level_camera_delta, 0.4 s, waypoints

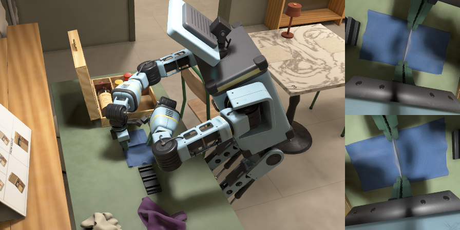R -169 1177 1238, 15 99 5, 31 0 -95, 3. L -66 1174 1269, -36 93 -12, -31 0 95, 3. Base. Camera 1192, 2 62 78, 100 -3 0

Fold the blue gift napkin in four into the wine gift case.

R500471500500500500501 L499472500500500500499 B500500500
